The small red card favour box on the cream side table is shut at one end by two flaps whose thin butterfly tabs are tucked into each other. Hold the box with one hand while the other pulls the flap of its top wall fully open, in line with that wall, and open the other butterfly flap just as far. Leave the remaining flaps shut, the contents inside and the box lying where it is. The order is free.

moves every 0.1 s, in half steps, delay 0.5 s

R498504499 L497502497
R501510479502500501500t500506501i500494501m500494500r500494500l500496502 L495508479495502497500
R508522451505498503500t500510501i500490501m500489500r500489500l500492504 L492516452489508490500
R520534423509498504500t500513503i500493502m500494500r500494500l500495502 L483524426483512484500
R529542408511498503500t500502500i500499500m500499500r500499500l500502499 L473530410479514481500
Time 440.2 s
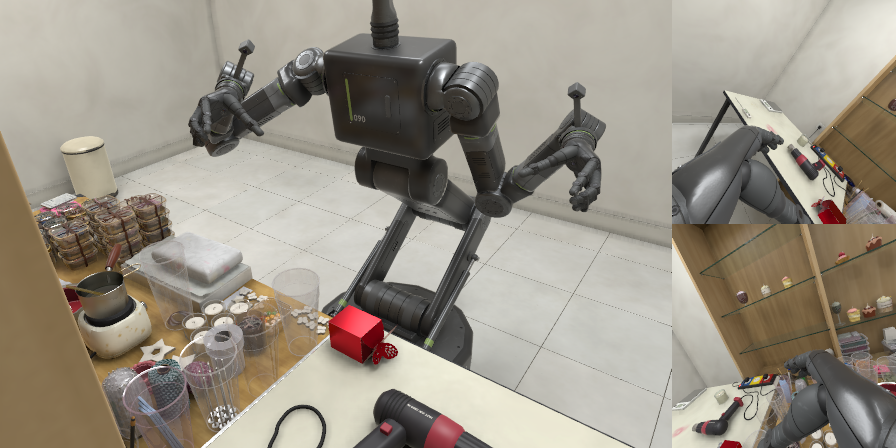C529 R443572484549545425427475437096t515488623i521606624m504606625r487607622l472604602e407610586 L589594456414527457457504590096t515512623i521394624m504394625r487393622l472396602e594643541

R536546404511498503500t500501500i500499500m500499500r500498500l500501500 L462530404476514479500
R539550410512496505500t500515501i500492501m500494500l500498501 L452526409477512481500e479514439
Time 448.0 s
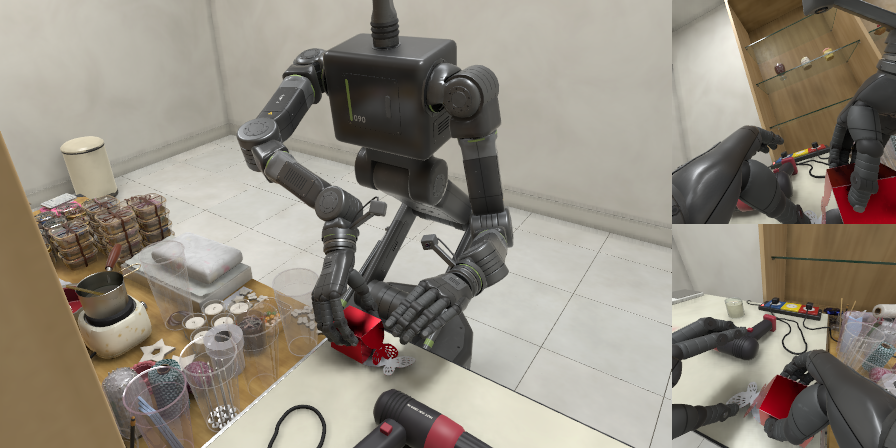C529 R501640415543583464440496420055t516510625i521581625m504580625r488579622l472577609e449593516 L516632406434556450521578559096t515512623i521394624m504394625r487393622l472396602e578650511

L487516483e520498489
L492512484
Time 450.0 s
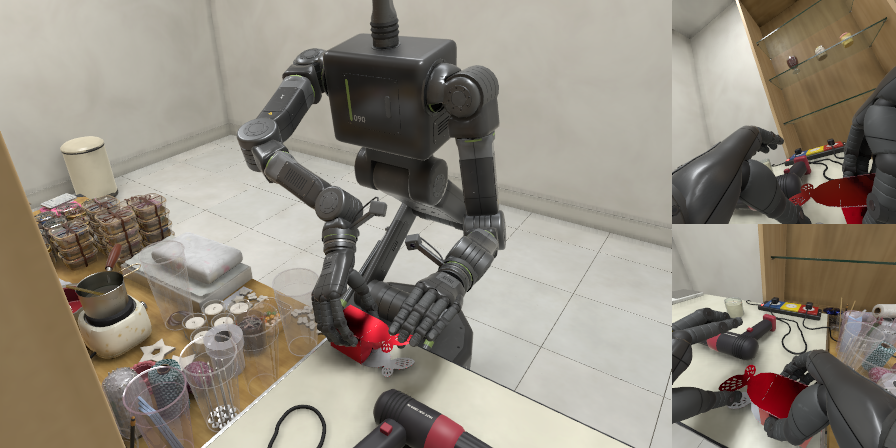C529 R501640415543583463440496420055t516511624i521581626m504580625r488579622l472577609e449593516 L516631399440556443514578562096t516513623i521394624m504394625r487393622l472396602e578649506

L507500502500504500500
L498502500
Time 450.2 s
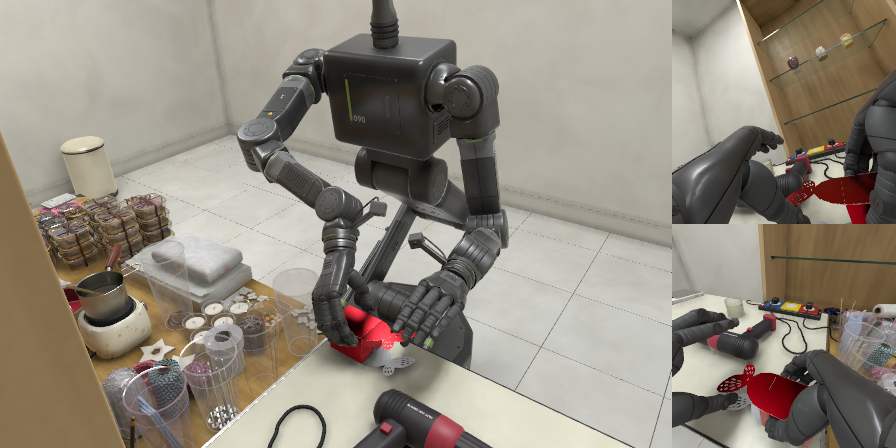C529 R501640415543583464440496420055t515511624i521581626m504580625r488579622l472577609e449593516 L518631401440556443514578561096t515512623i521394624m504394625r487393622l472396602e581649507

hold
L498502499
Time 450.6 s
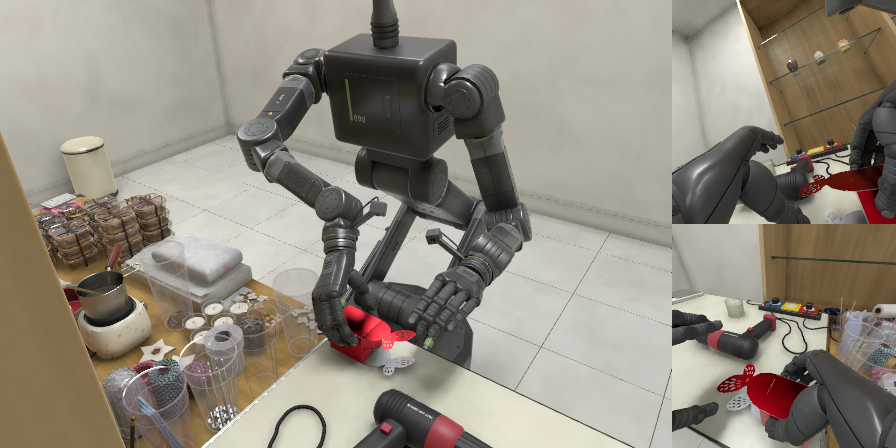C529 R501640415543583464440496420055t515511624i521581626m504580625r488579622l472577609e449593516 L524630402438556445517578561096t515512623i521394624m504394625r487393622l472396602e592646507

hold
Rt500505500i500497500 L503500497
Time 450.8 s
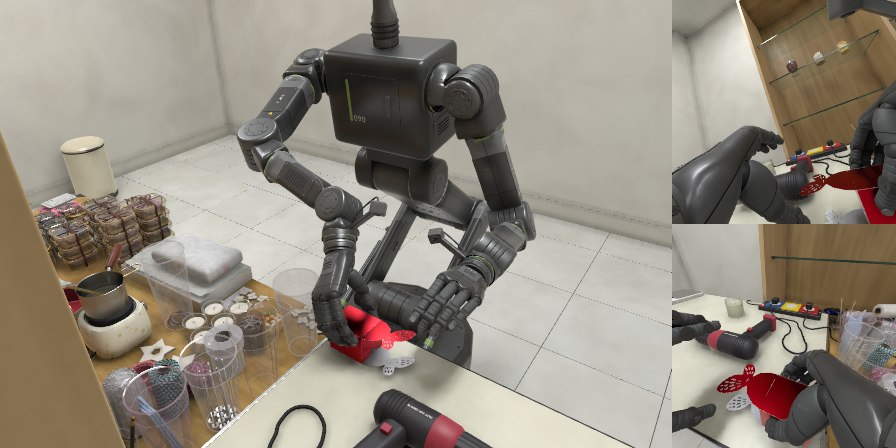C529 R501640415543583464440496420055t515511624i521581626m504580625r488579622l472577609e449593516 L524630403437556446517578561096t515512623i521394624m504394625r487393622l472396602e593645506

Rt500501500i500499500m500499500 L511496495
Rt500499500i500501500m500501500r500501500l500501500 L520490491
R498500499t500499500i500502500m500502500r500502500l500502500 L526486487
R498492499t500498500i500503500m500503500r500503500l500503500 L532482480
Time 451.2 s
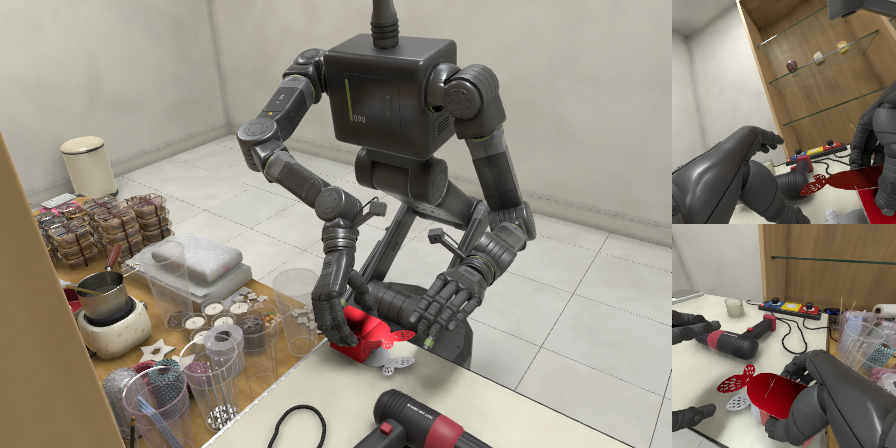C529 R501640415543583464440496420055t515511624i521581626m504580625r488579622l472577609e449593516 L524630403437556446517578561096t515512623i521394624m504394625r487393622l472396602e593645506

R498482499t500498500i500503500m500503500r500503500l500503500 L537476474
R496464499t500494500i500506500m500507500r500508500l500508500 L540470471
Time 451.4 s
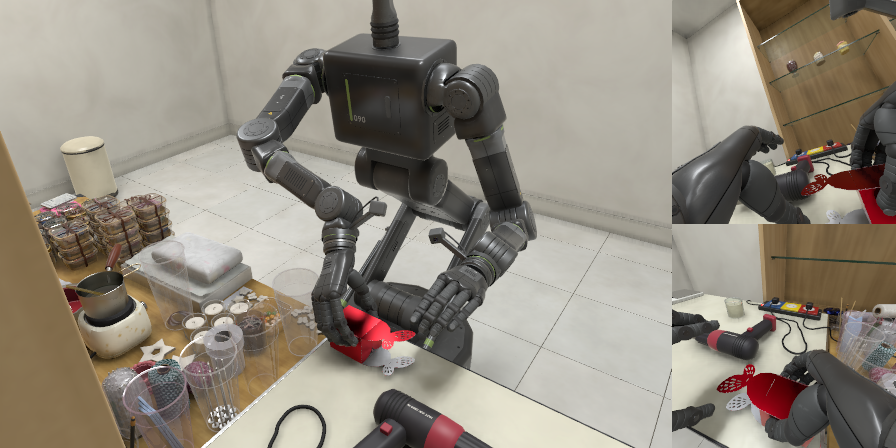C529 R501640415543583464440496420055t515510624i521581626m504580625r488579622l472577609e449593516 L526629402437556446517578561096t515512623i521394624m504394625r487393622l472396602e595645506

R494446500t500490500i500510500m500512500r500514500l501512499 L540468469
R490430502t500488500i500513500m500514500r500515500l501514497 L537468468
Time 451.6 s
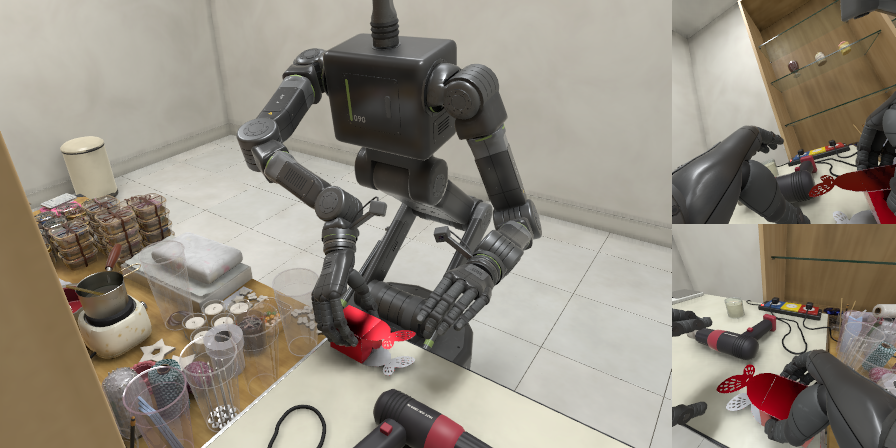C529 R501640415543583464440496420057t515509624i521582626m504581625r488580622l472578609e449593516 L528627401437556446517578560096t515512623i521394624m504394625r487393622l472396602e598643505

R487422507r500511500 L535470468
R482424511t500496500l499507497 L530472472
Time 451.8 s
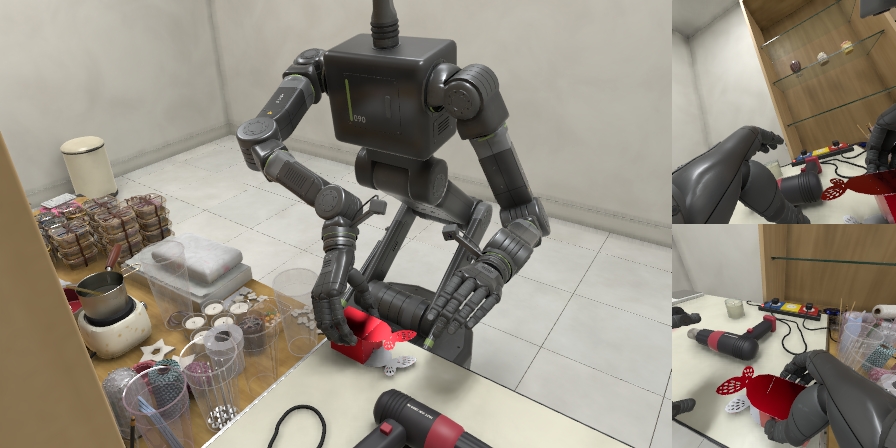C529 R501638416543583464440496420060t515508624i521584626m504583625r488582622l472580609e448592516 L532625398437556446517578561096t515512623i521394624m504394625r487393622l472396602e602641502

R479434516l499504498 L523478476
R479452514 L515484484
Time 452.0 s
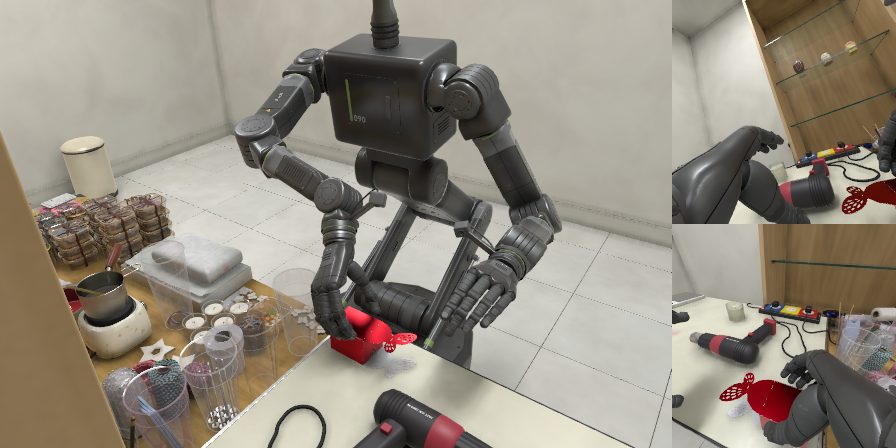C529 R501632416543583463440496420071t515503624i521589626m504589625r488589622l472587609e447589515 L537622395437556446517578561096t515512623i521394624m504394625r487393622l472396602e606637499

R482470511e479468505 L508492490
R489486505
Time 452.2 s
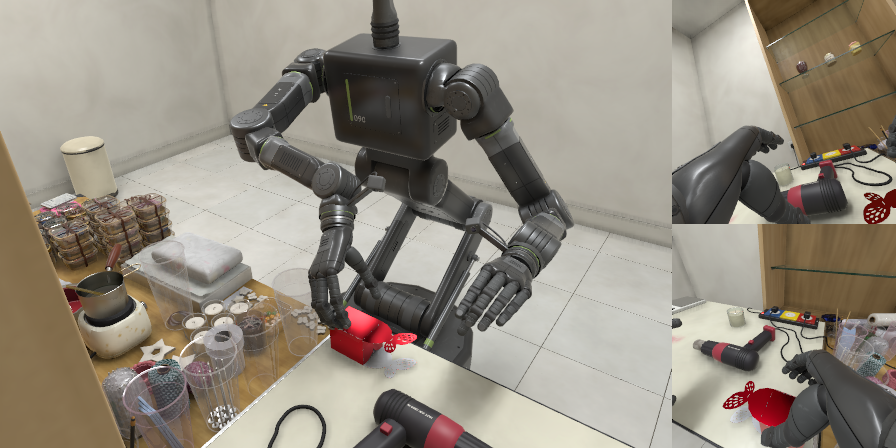C529 R500624416543583463440496420087t515496624i521598626m504597625r488598622l473595607e444585515 L541618392437556446517578561096t515512623i521394624m504394625r487393622l472396602e610634496

L499502496
hold
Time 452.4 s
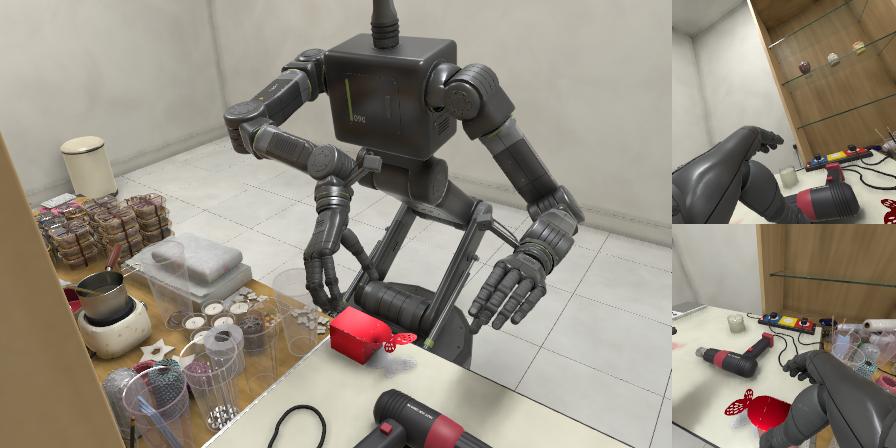C529 R499618418543583463440496420089t515495624i521599626m504598625r488599622l473597606e443583516 L543616390437556446517578561096t515512623i521394624m504394625r487393622l472396602e612632494

hold
hold
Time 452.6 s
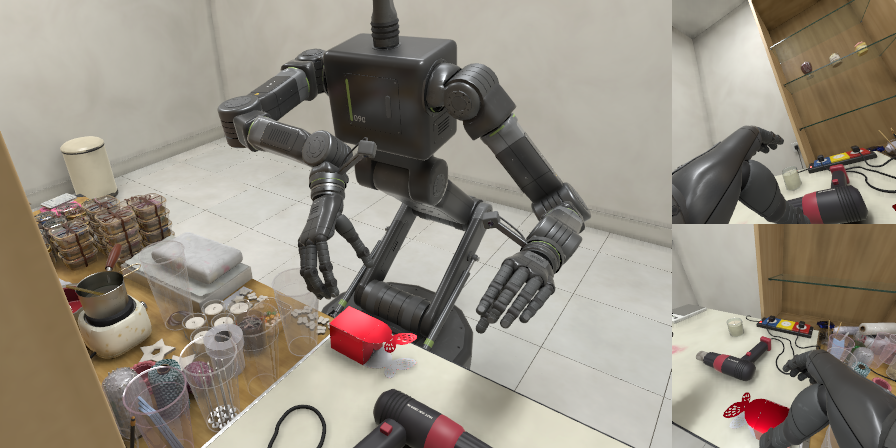C529 R496613419542583463440496420089t515495624i521599626m504598625r488599622l473596606e439578517 L545614389437556446517578561096t515512623i521394624m504394625r487393622l472396602e614629492

hold
hold
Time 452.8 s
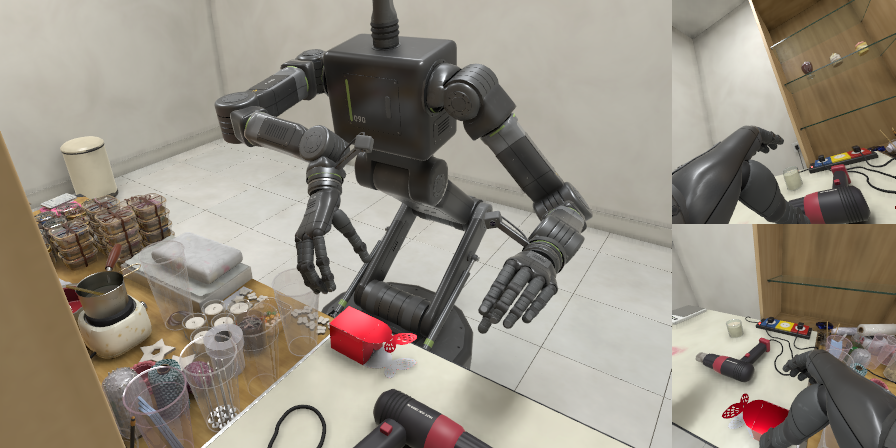C529 R496612420543583464440496420089t515495624i521599626m504598625r488599622l473596607e438577517 L545614388437556446517578561096t515512623i521394624m504394625r487393622l472396602e614629492

L494500500
hold
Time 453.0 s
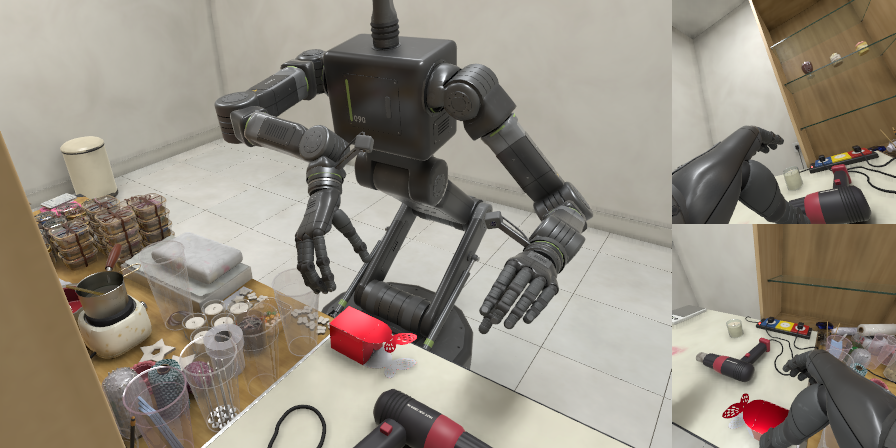C529 R496612420543583464440496420089t515495624i521599626m504598625r488599622l473596607e438577517 L545614388437556446517578561096t515512623i521394624m504394625r487393622l472396602e614629492

hold
hold
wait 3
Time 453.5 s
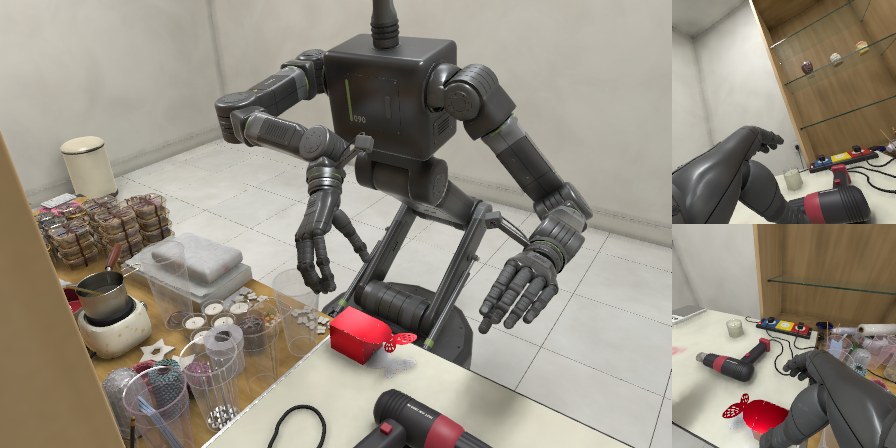C529 R496612420543583464440496420089t515495624i521599626m504598625r488599622l473596607e438577517 L545614388437556446517578561096t515512623i521394624m504394625r487393622l472396602e614629492

hold
hold
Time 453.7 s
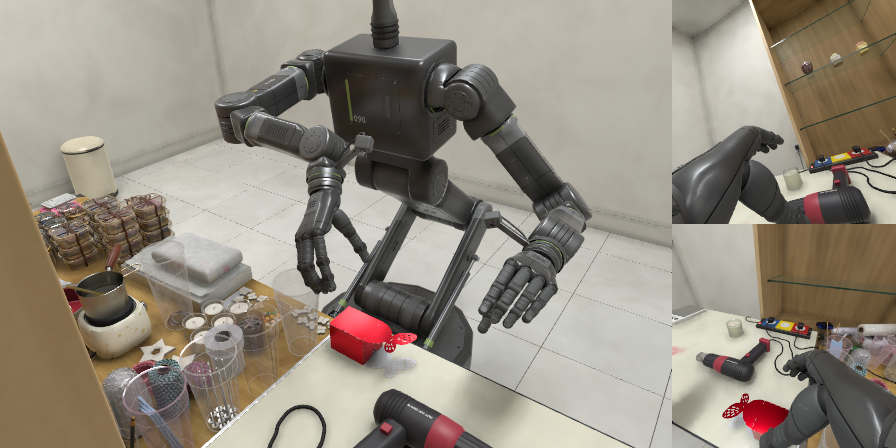C529 R496612420543583464440496420089t515495624i521599626m504598625r488599622l473596607e438577517 L545614388437556446517578561096t515512623i521394624m504394625r487393622l472396602e614629492

hold
hold
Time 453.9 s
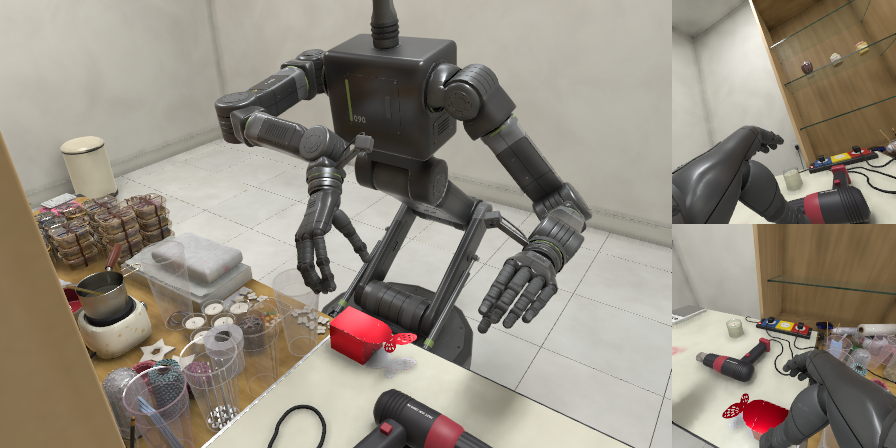C529 R496612420543583464440496420089t515495624i521599626m504598625r488599622l473596607e438577517 L545614388437556446517578561096t515512623i521394624m504394625r487393622l472396602e614629492

hold
hold
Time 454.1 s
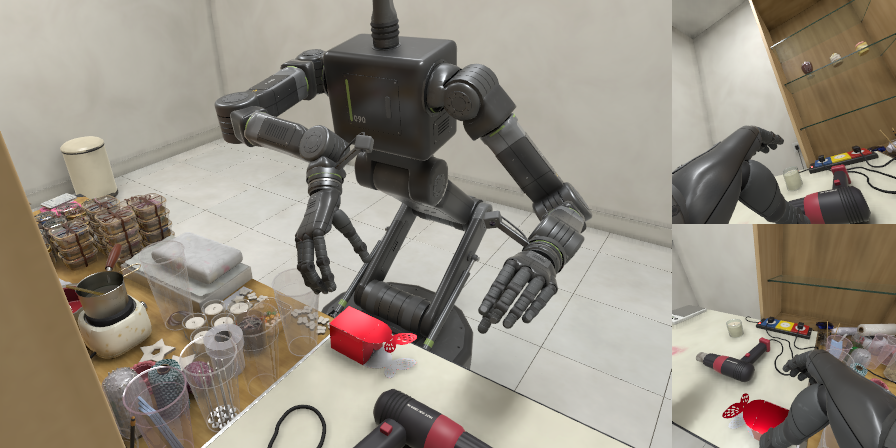C529 R496612420543583464440496420089t515495624i521599626m504598625r488599622l473596607e438577517 L545614388437556446517578561096t515512623i521394624m504394625r487393622l472396602e614629492

hold
hold
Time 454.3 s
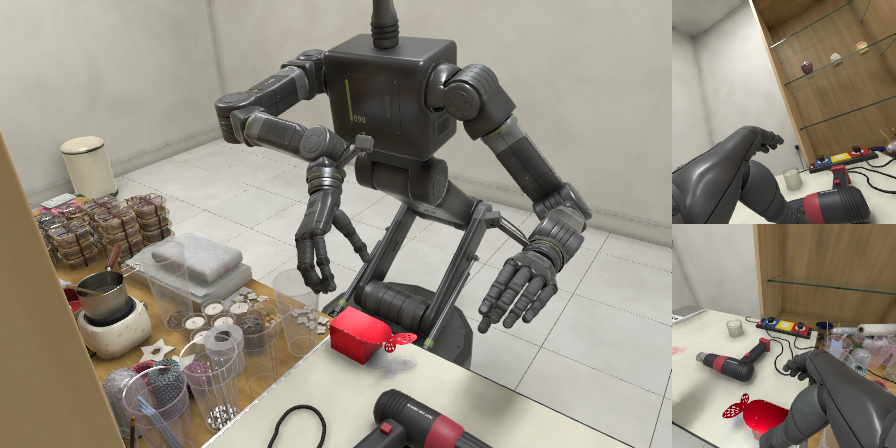C529 R496612420543583464440496420089t515495624i521599626m504598625r488599622l473596607e438577517 L545614388437556446517578561096t515512623i521394624m504394625r487393622l472396602e614629492

done
